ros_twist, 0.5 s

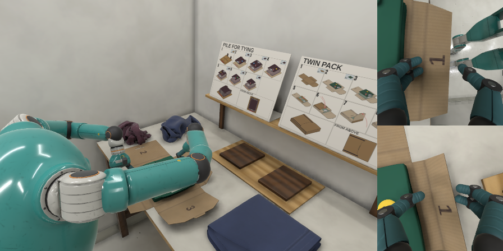R 651 -3 46, 27 40 -88, 90 -42 9, 56, tips 0 -37 134, 12 36 136, -12 36 136. L 312 62 26, -19 -45 -88, -97 24 8, 69, tips 0 44 144, 12 -43 145, -12 -42 145. Base. Camera -79 -715 757, 63 62 -47, 70 -72 -1

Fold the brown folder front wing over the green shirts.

right_twist: {linear: {x: -0.005, y: -0.031, z: 0.017}, angular: {x: -0.05, y: -0.13, z: 0.17}}
right_gripper: {position: 0.067}
right_thumb: {thumb_x: 0.000, thumb_y: -0.012, thumb_z: 0.018}
right_index: {index_x: 0.000, index_y: 0.011, index_z: 0.018}
right_middle: {middle_x: 0.000, middle_y: 0.012, middle_z: 0.017}
left_twist: {linear: {x: -0.007, y: -0.003, z: 0.046}, angular: {x: -0.05, y: -0.16, z: -0.14}}
left_gripper: {position: 0.054}
left_thumb: {thumb_x: 0.000, thumb_y: -0.020, thumb_z: -0.024}
left_index: {index_x: 0.000, index_y: 0.026, index_z: -0.028}
left_middle: {middle_x: 0.000, middle_y: 0.057, middle_z: -0.008}
cmd_vel: {linear: {x: 0.000, y: 0.000}, angular: {z: 0.000}}
